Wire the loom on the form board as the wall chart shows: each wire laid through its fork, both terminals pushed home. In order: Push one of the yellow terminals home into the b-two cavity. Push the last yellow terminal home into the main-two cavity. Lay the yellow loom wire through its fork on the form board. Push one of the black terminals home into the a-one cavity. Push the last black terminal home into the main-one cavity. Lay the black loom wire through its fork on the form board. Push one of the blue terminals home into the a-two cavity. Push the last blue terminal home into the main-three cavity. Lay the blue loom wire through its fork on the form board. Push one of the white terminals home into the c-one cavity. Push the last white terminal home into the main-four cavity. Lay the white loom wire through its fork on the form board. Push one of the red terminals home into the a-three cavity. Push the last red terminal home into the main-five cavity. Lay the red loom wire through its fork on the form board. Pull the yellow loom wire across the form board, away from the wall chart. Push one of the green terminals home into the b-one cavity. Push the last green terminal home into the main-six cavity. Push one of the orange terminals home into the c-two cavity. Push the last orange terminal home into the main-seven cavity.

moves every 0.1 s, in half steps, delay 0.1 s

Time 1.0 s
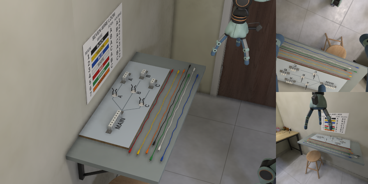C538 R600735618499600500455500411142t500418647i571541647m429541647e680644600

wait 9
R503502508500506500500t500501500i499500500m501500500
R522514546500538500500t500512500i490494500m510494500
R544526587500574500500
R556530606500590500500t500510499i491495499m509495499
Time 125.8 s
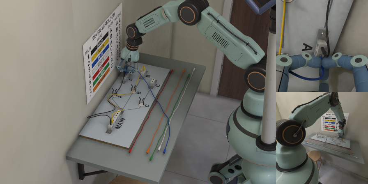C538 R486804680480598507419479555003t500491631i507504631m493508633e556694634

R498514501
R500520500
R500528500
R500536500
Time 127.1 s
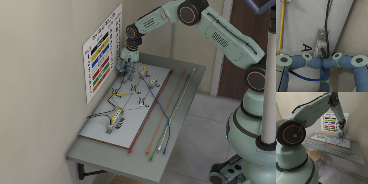C538 R485804680480598507419479555003t500492630i507505631m494510633e556694634

hold
R500500500
R500498500
R499498498
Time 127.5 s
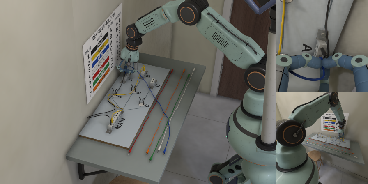C538 R485804680480598507419479555003t500491631i507505632m494509633e556694634

R498500497
R501500497
R505502497
R504502499
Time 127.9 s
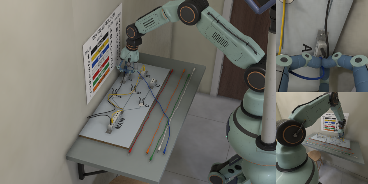C538 R485804679480598507419479555003t500491631i507504632m494509633e556694633

R506504501
R503504505
R502504506
R500506507
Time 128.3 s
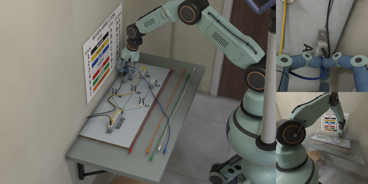C538 R486804680479598507419479555003t500491631i507504632m494509633e556694634

R497506507
R497508502
hold
R500512500
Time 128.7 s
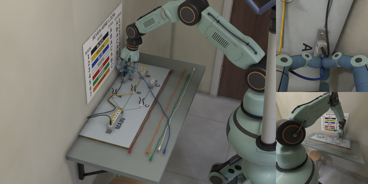C538 R485804680480598507419479555003t500491631i507504632m494509633e556694634

R500518500
R500528500
R500534500
R502534499
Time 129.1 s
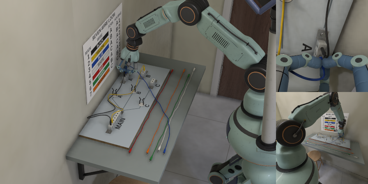C538 R485804680479597507419478555003t500492630i507505631m494510633e556694634

hold
R501530502
hold
hold
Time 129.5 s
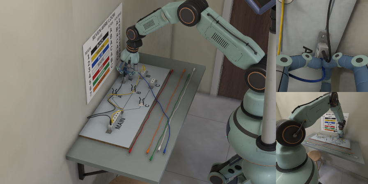C538 R485806679479598507419479555003t500492629i507505630m499511631e556695634

hold
R501508504
R501496504
R501496504
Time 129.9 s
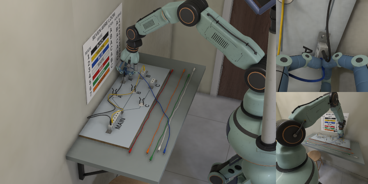C538 R485806679480598507419479555002t500491630i507504631m499510631e556695634

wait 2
Rt500513491i483491485m514487484
Rt500505496i492497493m504493492
Rt500495500i503503500m493500499
Rt500491502i508506502m487503502
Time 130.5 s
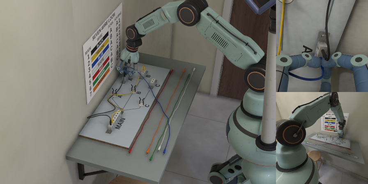C538 R485806679480598507419480555002t500491631i508503631m499510631e556695634

Rt500490502m486503502
Rt500494501i506504502m488499502
Rt500499500m495498501
hold
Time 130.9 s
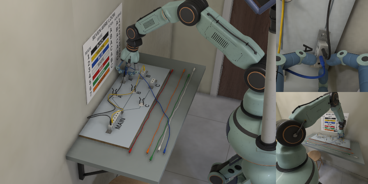C538 R486805680480598507419479555021t500481633i515509633m484510632e556695634

R503478493
R504440485
R510422466
R521428442499498498500
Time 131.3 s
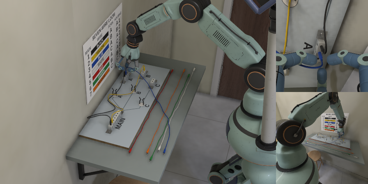C538 R486797677479598507419479555021t500482633i516509633m484509633e558690632

R527448420499496496500
R532472402498496494500
R537490392497494492500
R539498388497494492500
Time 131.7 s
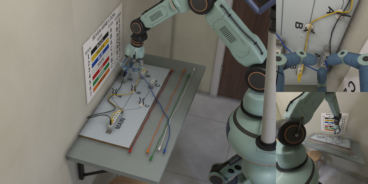C538 R493788659482598506417481553021t500482633i516509633m484509633e564676622

R538500386497494492500
R538500386497494492500
R538500386499494491500
R538500386499492491500
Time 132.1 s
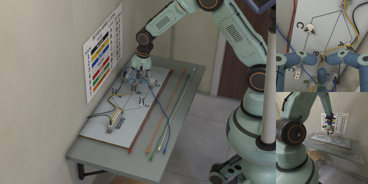C538 R502787634486599504414486549021t500482633i516509633m484509633e568666610

R540502385497492492500
R539502388497494492500
R539500388497494492500
R538500386497494492500
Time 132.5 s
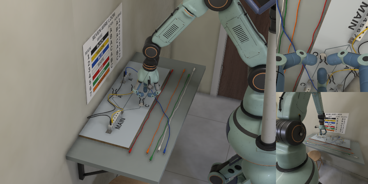C538 R511788609491600503411491545021t500482633i516509633m484509633e573661599

R538500386497494492500
R538500386495494493500
R537502389495494493500
R536504387497494492500
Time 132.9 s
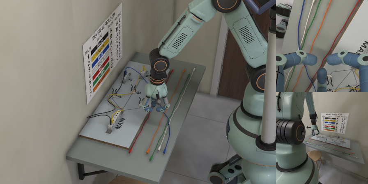C538 R520788583496600501409496541021t500482633i516509633m484509633e576658590

R533518397498494494500
R529540409498496497500
R525566424498498497500
R520590438
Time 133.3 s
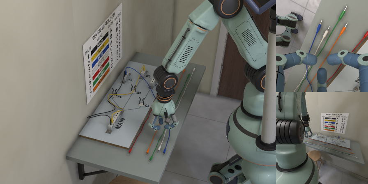C538 R528794562499600501407499537021t500482633i516509633m484509633e574659581

R514578456
R508540480
hold
hold
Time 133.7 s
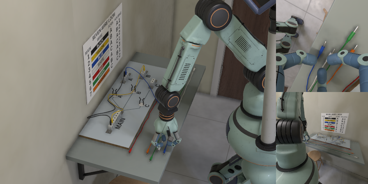C538 R531806554500600501407500537021t500482633i516509633m484509633e565667573

hold
hold
R498526501500488500500
R498550501498480501500
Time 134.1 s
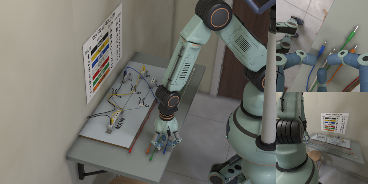C538 R530807554500600500407500536021t500482633i516509633m484509633e565667573

R499546498498484501500
R500532500500490500500
R503520501
R504514499
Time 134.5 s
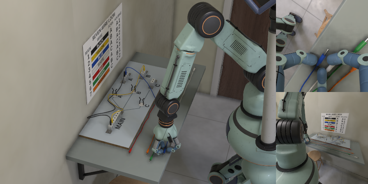C538 R530816554500600500403500526021t500482633i516509633m484509633e559673572

R503512498
R503510498
hold
R503506501
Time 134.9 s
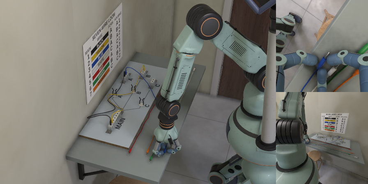C538 R531818554500600500403500526020t500482632i515509632m484509632e557674571

Rm500500501
hold
Ri500499501
Rt500499501m500499501
R503504501
hold
Rt500499501i501499501
hold
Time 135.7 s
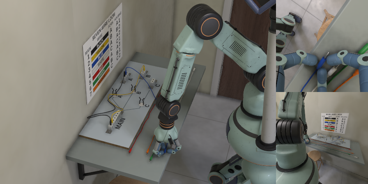C538 R531818554500600500403500526019t500482632i515509632m485509632e557674571

hold
Rt500504501i496498501m504497501
hold
Rt500505500i496498500m504498500
R500504500t500504500i496497500m504498500
Rt500499500i500499500m504498500
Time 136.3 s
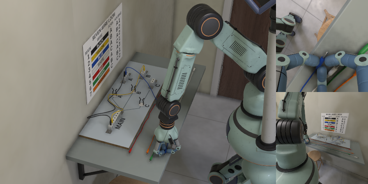C538 R531818554500600500403500526011t500487633i512507632m489507632e557674571

Ri501500500m504497500
Rt500502499i498499499m502499499
Rt500505498i495497497m503498497
Rt500506497i494496496m503498496
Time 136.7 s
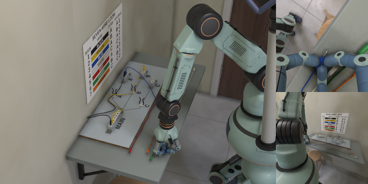C538 R531818554500600500403500526008t500486632i510506632m491505632e557674571

Rm503497497
R497494499502504499500i497496498m504496497
R494480502502512499500
R486474505504528495500
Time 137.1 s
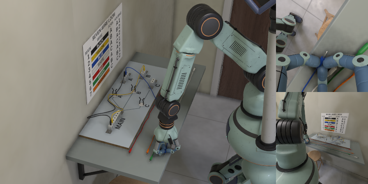C538 R531817554501600500404500528006t500488632i508506631m492506632e558674571

R472478509508550487500
R461486515510570483500
R455492516514580481500
R454494517516584481500
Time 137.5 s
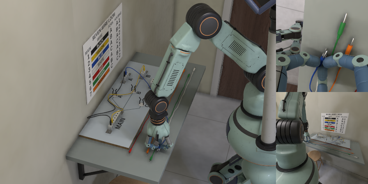C538 R524812557511599504425506566005t500488632i508506632m492506632e557674572

R453494516520586484500
R453496516526584485500m503495497
R454496517530582484500
R455498516530578484500
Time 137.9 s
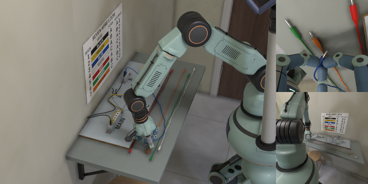C538 R514811561528596508481498598005t500488632i508506632m492506632e550683574

R459502514527568486500
R466510514520550491500
R474520511511528495500
R478518508504512499500t500504498i499496498m502495497
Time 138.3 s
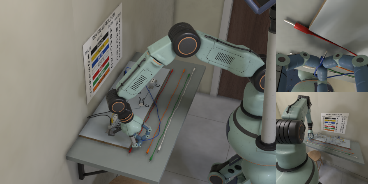C538 R506812564541591508525480595005t500488632i508506632m492506632e542695575

R480508506t500503499i500497499m501496498
R482500505499500503500
R483496500498498508500
R482492498497496517500t500504498i499496498m502496497
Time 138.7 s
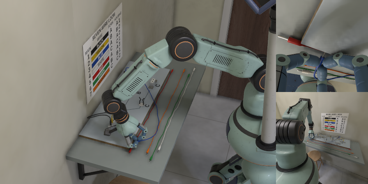C538 R502814565540591508528480594006t500487633i508506632m491505632e540699576

R483490500495492528500t500505496i499495497
R488488504492490537500i496498497m503496497
R490486507490490538500t500504497i498501499m503496498
R492488510492490535500t500504498i498501499m505497497
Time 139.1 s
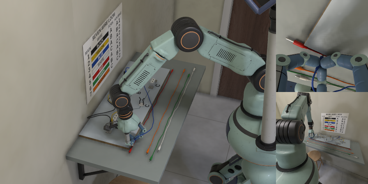C538 R498812565519598505526491596004t500488632i506502629m490505632e544690577

R491490511493490529500i499500500m505498497
R491478508494492519500t500502499i501501501m503499498
R493454505497496509500
R498452501t500502499m503497498
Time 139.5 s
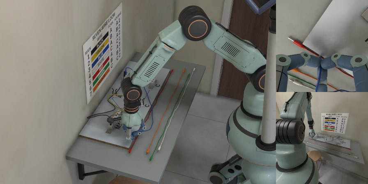C538 R496807567500600500521500598003t500489632i506504630m491506632e551681580

R502474499t500503499i499499500m503497498
hold
Ri498499499m504497498
hold
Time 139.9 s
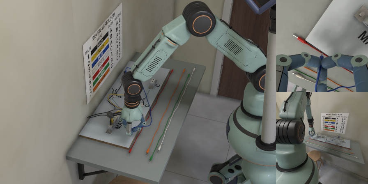C538 R496802567500600500520500598003t500489632i507504631m492505632e554676580

R501474502500498500500t500505497i495497497m506496496
R499428503500492500500m507495495
R499398506501476502500t500506497
R500396510505454504500t500506496i494497496m508495494
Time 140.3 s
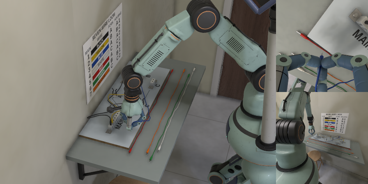C538 R496792567499600500515500599003t500490632i507504631m492505632e557673581

R500406514508434504500t500507495i492496494m509494493
R498412518509420506500t500508495i491495494m510493492
R499412520510412508500t500508494i491495493m511493491
R500414522510410508500
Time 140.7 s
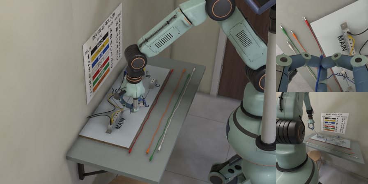C538 R495771571493600504463493593002t500490633i507504631m492505633e569662583

R499414523510408508500t500509494
R498416521510410508500
R490422517509416506500
R476440512508430504500
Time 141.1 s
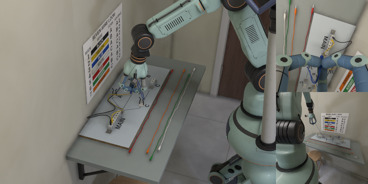C538 R495752575483598504413483547002t500490633i507504631m492505633e582654586

R447466500505448504500
R416496488504470502500
R392520478503488501500
R382530474
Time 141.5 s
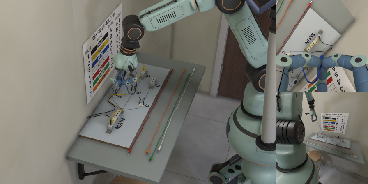C538 R481746574480598501403480516002t500490633i507504631m492505633e577657586

R381534473
R384538473
R402548485
R433564502
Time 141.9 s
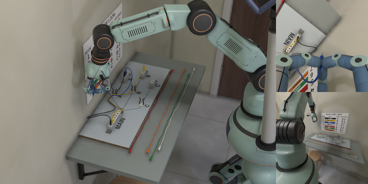C538 R456754569481598502403481515002t500490633i507504631m492505633e554676581

R470578523499498503500
R500590539499496503500
R520586547500484500500
R535566547502462496500
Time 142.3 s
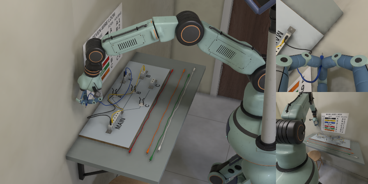C538 R451771574481598501403481512002t500490633i507504631m492505633e546687583

R545544544504440492500
R552526540506422488500
R556516539508412487500
R557514541508410487500
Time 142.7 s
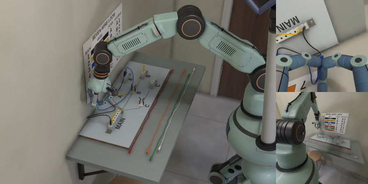C538 R461780584488599497408487463002t500490633i507504631m492505633e548684588

R555518537508416487500
R552526532508424487500
R544536521505442489500
R535554508503468493500
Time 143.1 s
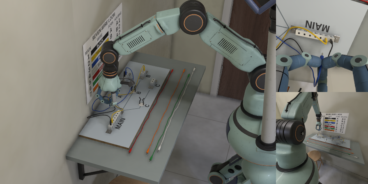C538 R473785592498600499446498416002t500490633i507504631m492505633e550681592

R523550501502486496500
R509524499
hold
hold
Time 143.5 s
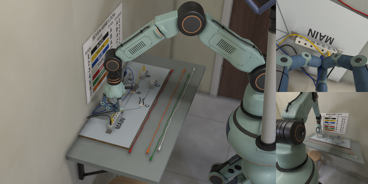C538 R477793592500600500455500411002t500490633i507504631m492505633e549683592

R497516499
R496532498
R492534498
R489526498
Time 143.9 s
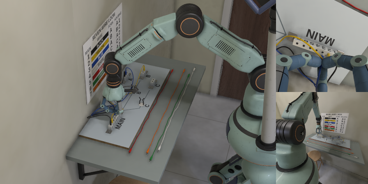C538 R477798592501600500455500411002t500490633i507504631m492505633e547685592

R490520500
R492516498
R498512497
R499510496
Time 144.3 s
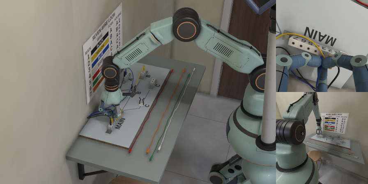C538 R475802592501600500454500411002t500490633i507504631m492505633e545689592

hold
hold
R502510499t500510493i488493491m513491489
R503514501t500515488i483490484m519488482
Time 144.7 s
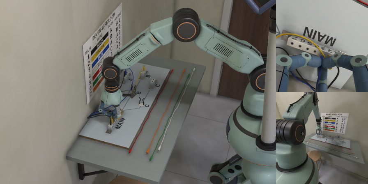C538 R475802592500600500454500411002t500490633i507504631m492505633e545689592

R503520501500500500500t500516487i481489482m521487480
R502524499
R502528499
R502534499
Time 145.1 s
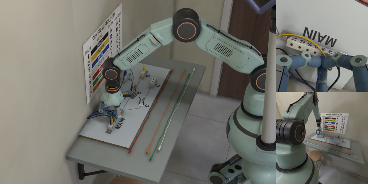C538 R475803592499600500454500411003t500490632i507504630m492505632e544689592

R500532500
hold
hold
R500516500
R500504500
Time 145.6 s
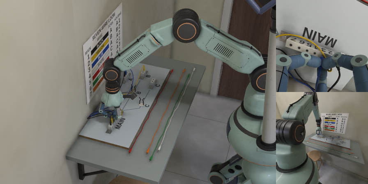C538 R475804592499600500454500411003t500490632i507504629m492505632e544690592

R500502500
hold
hold
hold
R500502500
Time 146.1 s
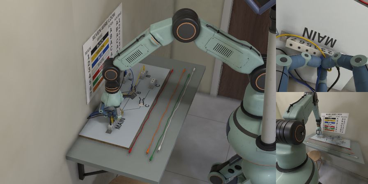C538 R475804591500600500454500411002t500490633i507503630m492505633e544690592

R499500498
R498500497
R499502496
R501504497
